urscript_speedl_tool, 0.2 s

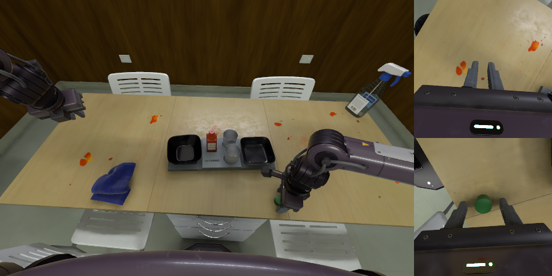R 251 591 192, 0 100 -1, 30 1 95, 61. L -422 391 400, -20 86 46, 93 1 38, 17. Base. Camera 611, 0 79 62, 100 0 0

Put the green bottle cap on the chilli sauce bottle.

speedl(in_tool([0.001, -0.001, 0.019, 0.00, 0.00, 0.00]), a=5) # right
rq_move(151) # right
speedl(in_tool([0.000, 0.000, 0.000, 0.00, 0.00, 0.00]), a=5) # left
rq_move(216) # left
set_base([0.000, 0.000, 0.00])
